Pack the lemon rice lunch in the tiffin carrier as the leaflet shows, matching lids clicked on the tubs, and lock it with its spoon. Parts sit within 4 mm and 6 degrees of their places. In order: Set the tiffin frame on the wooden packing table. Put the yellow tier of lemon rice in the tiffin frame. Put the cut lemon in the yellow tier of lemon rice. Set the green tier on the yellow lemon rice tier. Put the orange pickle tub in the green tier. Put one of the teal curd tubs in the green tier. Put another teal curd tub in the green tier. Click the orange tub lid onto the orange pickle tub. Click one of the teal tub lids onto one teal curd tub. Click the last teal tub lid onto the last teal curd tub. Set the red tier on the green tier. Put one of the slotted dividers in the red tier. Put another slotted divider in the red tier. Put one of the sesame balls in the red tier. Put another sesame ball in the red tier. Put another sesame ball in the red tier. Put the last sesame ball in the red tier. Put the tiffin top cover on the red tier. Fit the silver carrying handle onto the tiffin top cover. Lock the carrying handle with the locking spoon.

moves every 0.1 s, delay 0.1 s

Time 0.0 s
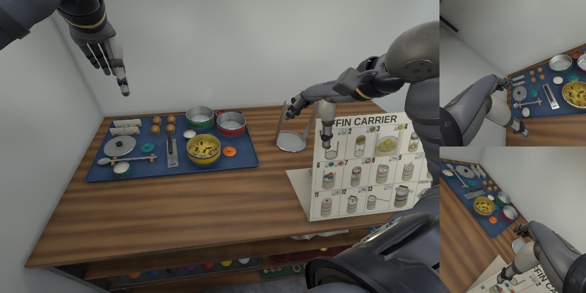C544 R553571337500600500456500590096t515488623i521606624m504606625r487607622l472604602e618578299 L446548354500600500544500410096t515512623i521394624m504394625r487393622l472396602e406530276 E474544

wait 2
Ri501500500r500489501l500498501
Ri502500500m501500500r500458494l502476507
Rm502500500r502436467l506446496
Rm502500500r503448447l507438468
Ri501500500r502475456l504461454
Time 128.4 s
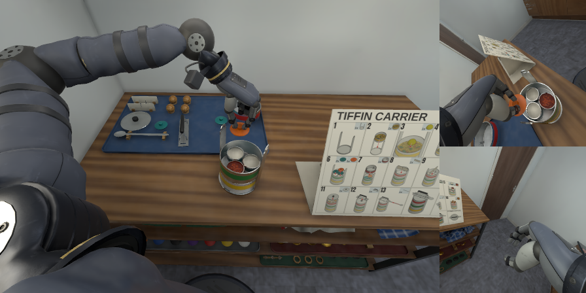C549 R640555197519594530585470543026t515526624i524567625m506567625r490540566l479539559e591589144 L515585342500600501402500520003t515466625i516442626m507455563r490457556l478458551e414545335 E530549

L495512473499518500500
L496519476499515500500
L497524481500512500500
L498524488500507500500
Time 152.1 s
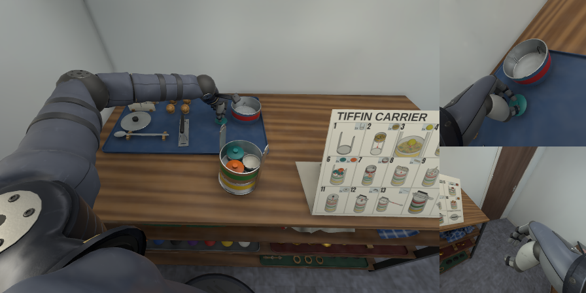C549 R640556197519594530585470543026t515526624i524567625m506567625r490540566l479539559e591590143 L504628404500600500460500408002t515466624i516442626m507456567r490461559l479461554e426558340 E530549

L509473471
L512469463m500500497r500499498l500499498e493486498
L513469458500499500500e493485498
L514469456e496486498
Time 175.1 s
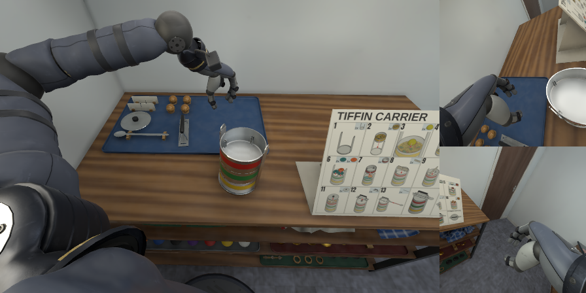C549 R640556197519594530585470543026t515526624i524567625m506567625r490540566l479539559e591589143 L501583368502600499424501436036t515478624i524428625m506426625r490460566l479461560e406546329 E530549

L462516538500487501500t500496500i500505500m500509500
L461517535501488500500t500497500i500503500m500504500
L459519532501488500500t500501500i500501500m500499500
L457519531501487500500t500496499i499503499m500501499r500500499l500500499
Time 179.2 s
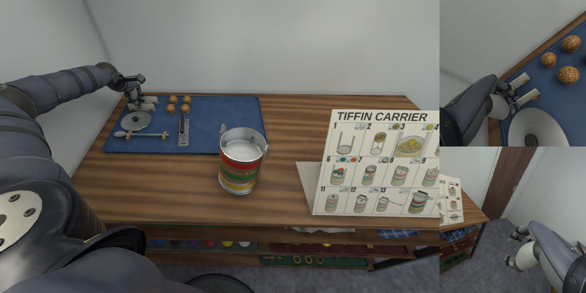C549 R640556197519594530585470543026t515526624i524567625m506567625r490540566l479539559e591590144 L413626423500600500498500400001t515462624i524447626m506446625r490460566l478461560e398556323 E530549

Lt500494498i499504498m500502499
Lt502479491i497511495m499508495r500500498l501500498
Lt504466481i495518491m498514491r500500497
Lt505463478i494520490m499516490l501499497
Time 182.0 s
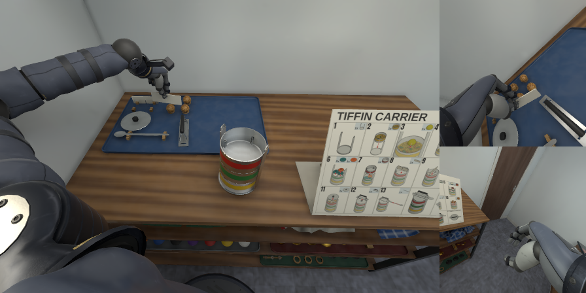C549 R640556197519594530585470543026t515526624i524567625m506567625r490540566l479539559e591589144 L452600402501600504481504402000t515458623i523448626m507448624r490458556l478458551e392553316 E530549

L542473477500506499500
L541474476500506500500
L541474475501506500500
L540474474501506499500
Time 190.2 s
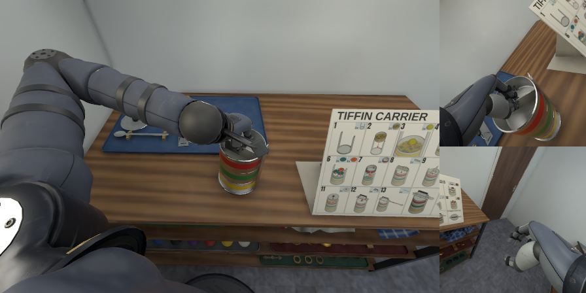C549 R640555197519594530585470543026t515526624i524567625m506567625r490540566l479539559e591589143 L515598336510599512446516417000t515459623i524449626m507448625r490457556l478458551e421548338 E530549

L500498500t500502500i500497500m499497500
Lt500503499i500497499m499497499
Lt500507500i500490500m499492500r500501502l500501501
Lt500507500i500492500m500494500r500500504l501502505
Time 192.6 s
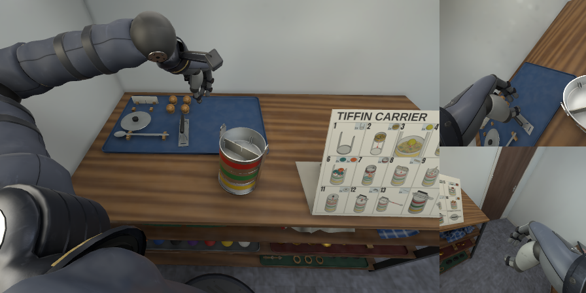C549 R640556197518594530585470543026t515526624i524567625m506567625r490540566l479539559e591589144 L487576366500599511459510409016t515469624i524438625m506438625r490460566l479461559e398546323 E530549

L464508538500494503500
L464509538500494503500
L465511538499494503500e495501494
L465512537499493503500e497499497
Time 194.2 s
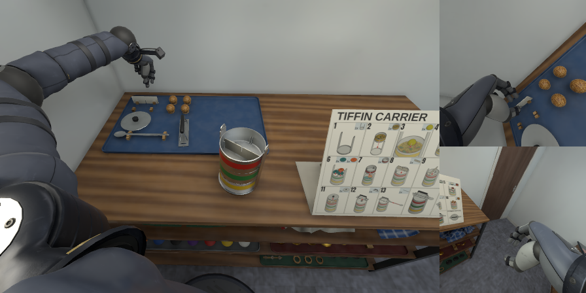C549 R640556197519594530585470543026t515526624i524567625m506567625r490540566l479539559e591589144 L426605430484599501495500400016t515469624i524438625m506438625r490459566l479461559e407552331 E530549

L485529517500497502500
L492523510
L497515504
hold
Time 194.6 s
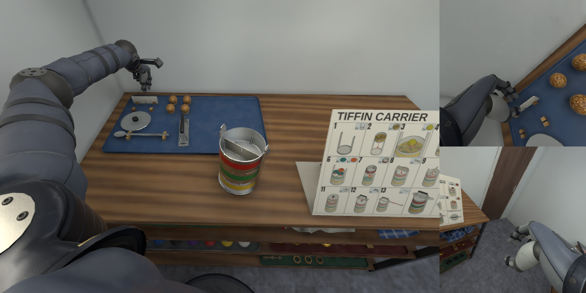C549 R640556197519594530585470543026t515526624i524567625m506567625r490540566l479539559e591589143 L420616436482598500498500400016t515469624i524438625m506438625r490459566l479461559e413555334 E530549

L501501500
hold
hold
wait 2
L500506500
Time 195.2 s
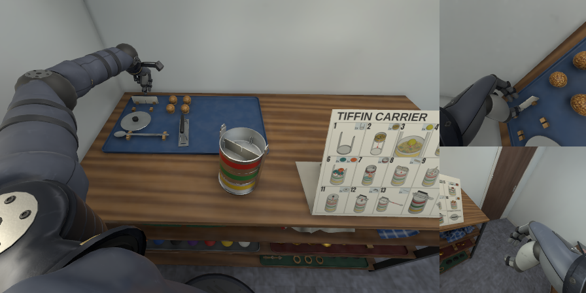C549 R640556197519594530585470543026t515526624i524567625m506567625r490540566l479539559e591589143 L420617437482598500498500400016t515469624i524438625m506438625r490459566l479461559e414556334 E530549

L500512500
L500516500
L500516500
L500514500
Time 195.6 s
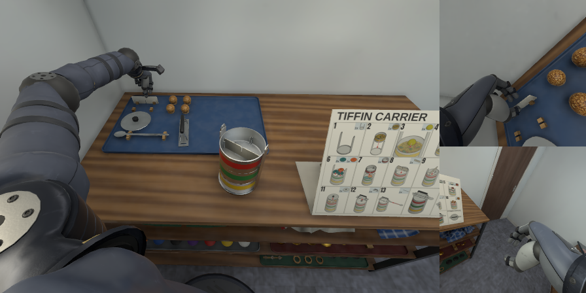C549 R640556197519594530585470543026t515526624i524567625m506567625r490540566l479539559e591589143 L420621437482598500498500400016t515469624i524438625m506438625r490459566l479461559e414558335 E530549

L500509500
L500505500
hold
hold
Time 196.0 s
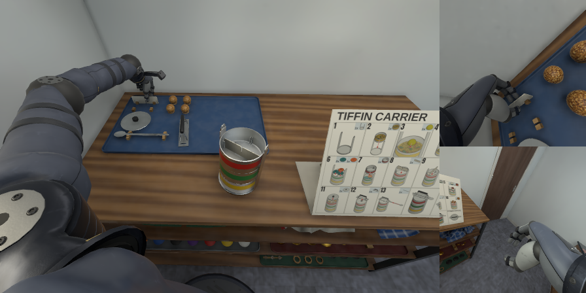C549 R640556197519594530585470543026t515526624i524567625m506567625r490540566l479539559e591589143 L420626437482598500498500400016t515469624i524438625m506438625r490459566l479461559e415560335 E530549

hold
Lt500495500i500505500m500505500
hold
Lt500495500i500506500m500505500
Lt500495500i500506500m500505500
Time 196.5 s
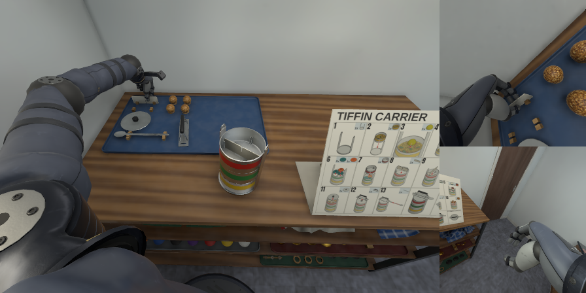C549 R640556197519594530585470543026t515526624i524567625m506567625r490540566l479539559e591589143 L420626437482598500498500400008t515465624i524442626m506442625r490459566l479461559e416560335 E530549

Lt500496500i500506500m500505500
Lt500496500i499506500m500505500
Lt500497500m500504500
Lt501485494i498508496m500506496r500500499l500500499
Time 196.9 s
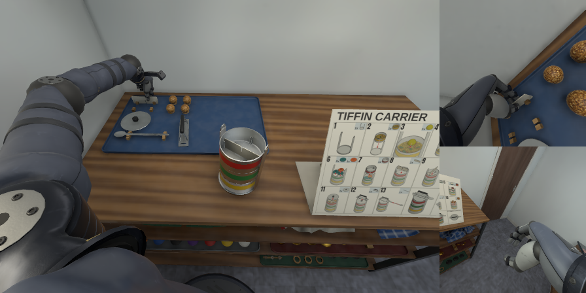C549 R640556197519594530585470543026t515526624i524567625m506567625r490540566l479539559e591589143 L420626437482598501498500400000t515462625i524447626m506447626r490459566l479461559e416560335 E530549

Lt504470485i496514493m499513492r500500497l501500497
Lt506460476i495519489m498517488
L500497500t506462478r500500497l501499497
L500493500i495521490m497519489r500500497l501499497
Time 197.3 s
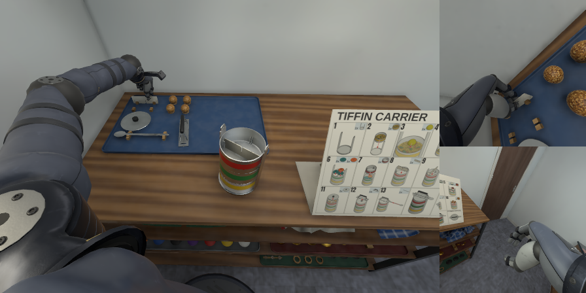C549 R640556197519594530585470543026t515526624i524567625m506567625r490540566l479539559e591589143 L420626437482598500498500400000t515458624i523448625m507448625r490460563l479461557e416560335 E530549

L500489500
L500486499r500500497l500500498
L500488499m498519488r500500497l500500498
L500494500
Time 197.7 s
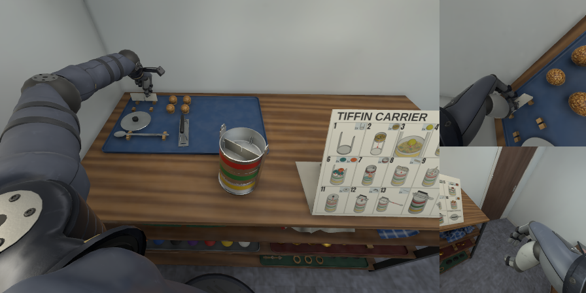C549 R640556197519594530585470543026t515526624i524567625m506567625r490540566l479539559e591589143 L420621437482598501498500400000t515459624i524448626m506448625r490460560l479460554e414558335 E530549

Lr500499497l500499498
hold
L500500500
L502499498500501500500
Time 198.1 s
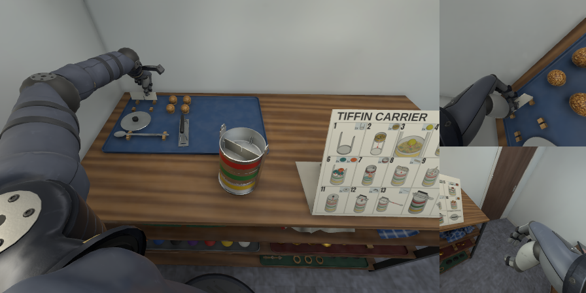C549 R640556197519594530585470543026t515526624i524567625m506567625r490540566l479539559e591589143 L420621437482598500498500400000t515459624i524448626m506448625r490459557l479459552e414558335 E530549

L505497494500503500500r500499499l500499499
L511494488500507500500
L518492482500511500500e480491488
L524489478500514499500
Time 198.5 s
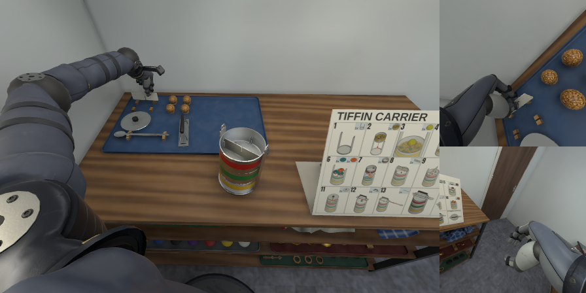C549 R640556197519594530585470543026t515526624i524567625m506567625r490540566l479539559e591589143 L423619433482598502491500400000t515459624i524448626m506448625r490458556l478458551e411557333 E530549

L529486476500516499500
L532484476500517500500
L533483476501518500500
L533483476500518499500
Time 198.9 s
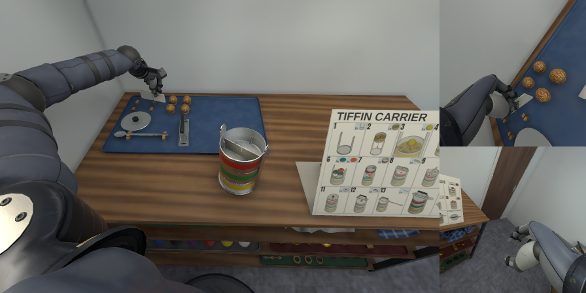C549 R640556197519594530585470543026t515526624i524567625m506567625r490540566l479539559e591590143 L436613423483598507467501406000t515459624i524448626m506448625r490458556l478458551e402554327 E530549

L533483476500518499500
L534482476500518499500
L534481477500517499500
L533481477500517499500
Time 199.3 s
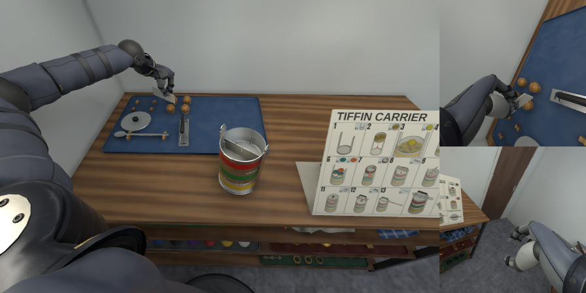C549 R640556197519594530585470543026t515526624i524567625m506567625r490540566l479539559e591590143 L451605413487598512443502418000t515459624i524448626m506448625r490458556l478458551e398553323 E530549

L533481476500518499500
Re500501500 L532481476500518500500e500494500
L532480476500517500500e501492500
L531480475500517499500
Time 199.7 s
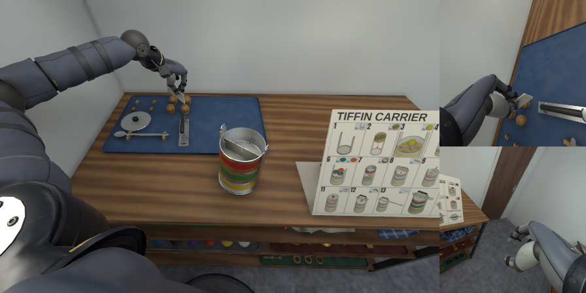C549 R640556197519594530585470543026t515526624i524567625m506567625r490540566l479539559e591590144 L467596402491598516422503437000t515459624i524448626m506448625r490458556l478458551e397550322 E530549

L531481475500518499500
L530481475500518499500
L529481474499517499500
L528482473499517499500
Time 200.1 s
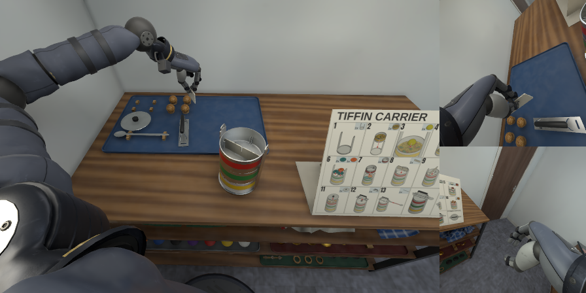C549 R640556197519594530585470543026t515526624i524567625m506567625r490540566l479539559e591589144 L478589392496598518410504457000t515459624i524448626m506448625r490458556l478458551e398549323 E530549

L528481472500518499500
L527482471500518499500
L525482471500517499500
L524483471500517499500
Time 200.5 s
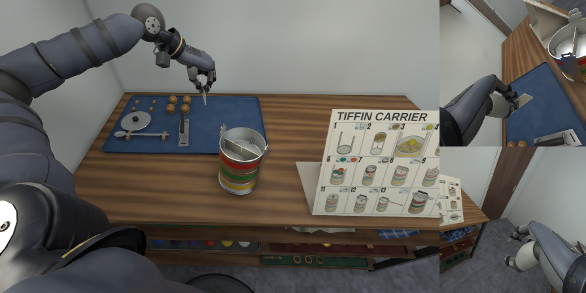C549 R640556197519594530585470543026t515526624i524567625m506567625r490540566l479539559e591589144 L491580379502598518401505485000t515459624i524448626m506448625r490458556l478458551e401548326 E530549

L524484469500517500500
L523485468499517499500e510492507
L522486467499518499500
L520487467500518499500
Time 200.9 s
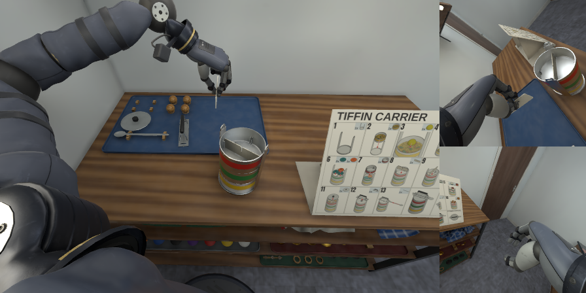C549 R640556197519594530585470543026t515526624i524567625m506567625r490540566l479539559e591590144 L500574367507598517400506508000t515459624i524448626m506448625r490458556l478458551e404546328 E530549

L518489465500517500500
L517492464499517500500
L516494462499517499500
L514500461499517499500
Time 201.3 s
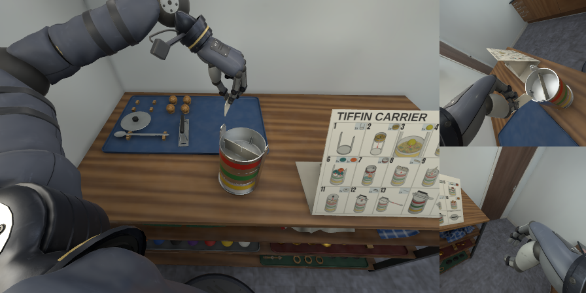C549 R640556197519594530585470543026t515526624i524567625m506567625r490540566l479539559e591590144 L509569349512598514407507536000t515459624i524448626m506448625r490458556l478458551e410544331 E530549

L512506460499517499500e506500504
L509515464499515499500e505502503
L505525471500512499500e501506501
L502529481500508500500
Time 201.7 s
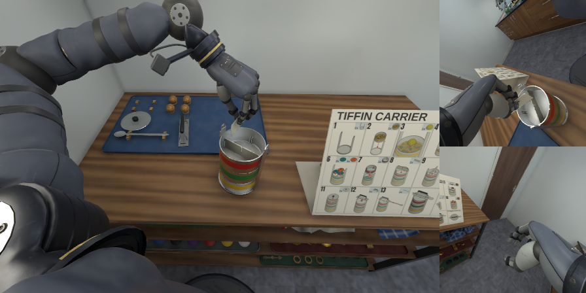C549 R640556197519594530585470543026t515526624i524567625m506567625r490540566l479539559e591589144 L513575334516598510417508556000t515459624i524448626m506448625r490458556l478458551e411545333 E530549

L501525491
L500516497
L500507499
hold
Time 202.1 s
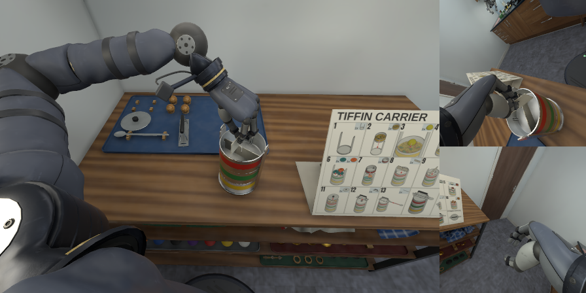C549 R640556197519594530585470543026t515526624i524567625m506567625r490540566l479539559e591589143 L514583331516598510419508558000t515459624i524448626m506448625r490458556l478458551e411548333 E530549

hold
hold
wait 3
L500507500
L500513500
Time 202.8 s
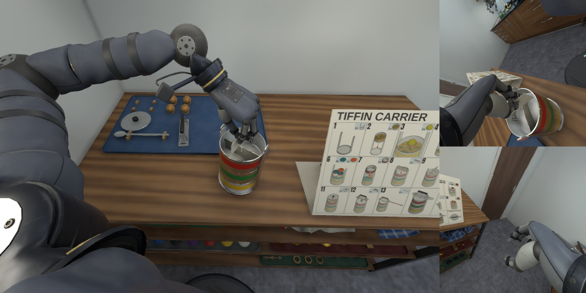C549 R640556197519594530585470543026t515526624i524567625m506567625r490540566l479539559e591590144 L514584331516598510419508558000t515459624i524448626m506448625r490458556l478458551e411548333 E530549

L499514500
L499512500
L500510500
L500508500
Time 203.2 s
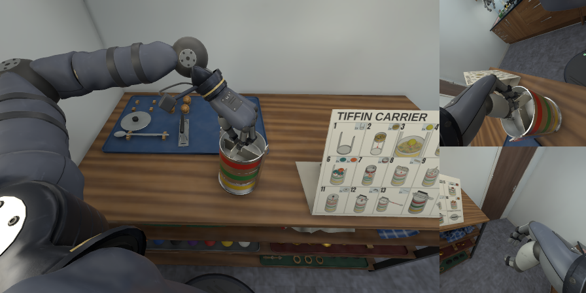C549 R640556197519594530585470543026t515526624i524567625m506567625r490540566l479539559e591589144 L514589331516598510419508558000t515459624i524448626m506448625r490458556l478458551e410550333 E530549

L500505500
L500503500
L501502499
hold
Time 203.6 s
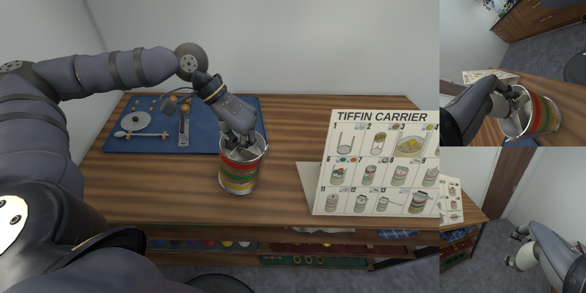C549 R640556197519594530585470543026t515526624i524567625m506567625r490540566l479539559e591589144 L514591331516598510419508558000t515459624i524448626m506448625r490458556l478458551e410551332 E530549

hold
hold
L499500501
L498500502
hold
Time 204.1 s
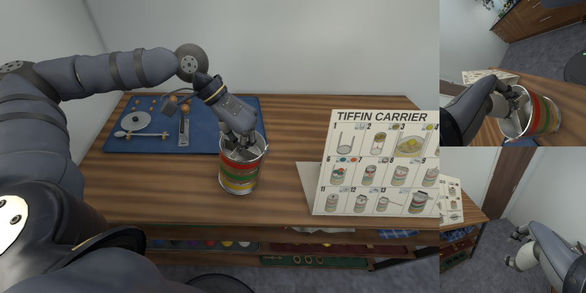C549 R640556197519594530585470543026t515526624i524567625m506567625r490540566l479539559e591589144 L514591331516598510419508558000t515459624i524448626m506448625r490458556l478458551e410551332 E530549

hold
L501501499
L502501498
hold
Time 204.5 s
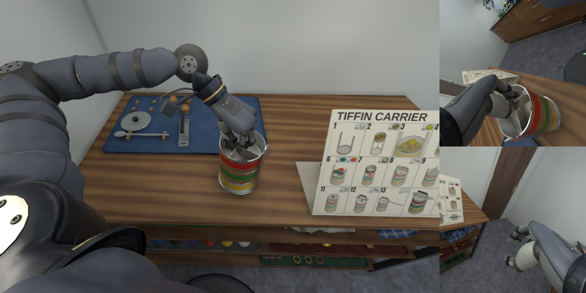C549 R640556197519594530585470543026t515526624i524567625m506567625r490540566l479539559e591589144 L514591331516598510419508558000t515459624i524448626m506448625r490458556l478458551e410551333 E530549

hold
L499500501
L498500501
L498501501
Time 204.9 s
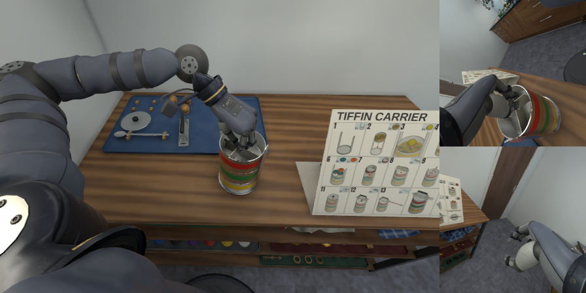C549 R640556197519594530585470543026t515526624i524567625m506567625r490540566l479539559e591589144 L514592331516598510419508558000t515459624i524448626m506448625r490458556l478458551e410551333 E530549

hold
L501501499
L502501499
hold
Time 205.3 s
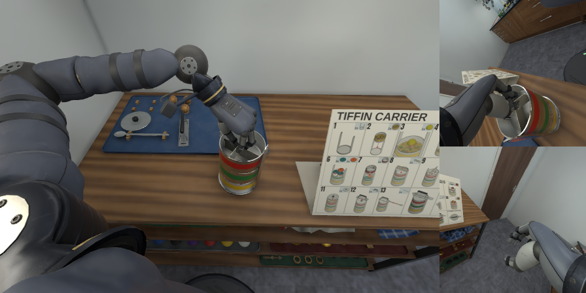C549 R640556197519594530585470543026t515526624i524567625m506567625r490540566l479539559e591589144 L514592331516598510419508558000t515459624i524448626m506448625r490458556l478458551e410551333 E530549

hold
L500501500
L499502500
L499503500
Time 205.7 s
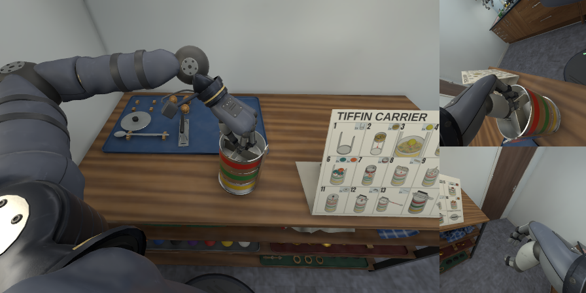C549 R640556197519594530585470543026t515526624i524567625m506567625r490540566l479539559e591589144 L514592331516598510419508558000t515459624i524448626m506448625r490458556l478458551e410551333 E530549

L500503500
L500502500
hold
hold
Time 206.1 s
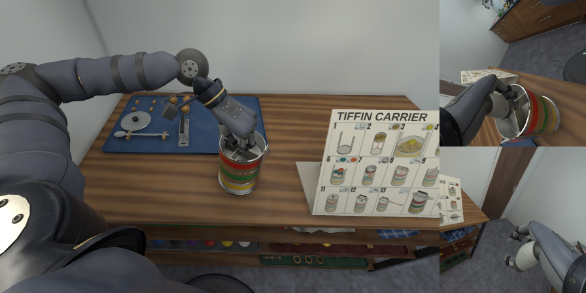C549 R640556197519594530585470543026t515526624i524567625m506567625r490540566l479539559e591589144 L514593331516598510419508558000t515459624i524448626m506448625r490458556l478458551e410551333 E530549

hold
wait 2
L500501500
L500504500
L500505500
